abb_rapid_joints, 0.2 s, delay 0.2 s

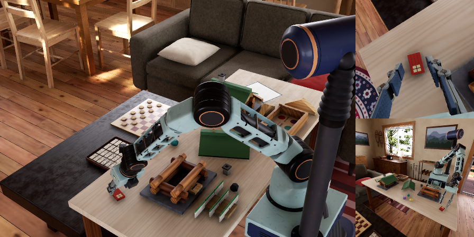R joints -56 44 -31 106 -21 16 73, 586 208 58, 52 -17 -84, -31 -95 0, 52. Torso joints 286. Base. Camera -278 983 1093, 50 -67 -55, -81 -59 -3
MoveAbsJ [-55.9,43.6,-31.1,105.7,-20.6,15.7,73.3], vmax, fine, tool0;
g_MoveTo 52.1;
Set_torso [285.9];
Set_base [0.0,0.0,0.0];

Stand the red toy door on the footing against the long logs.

MoveAbsJ [-56.6,46.2,-31.7,105.6,-20.5,13.7,74.2], vmax, fine, tool0;
Set_base [0.0,-0.1,0.0];
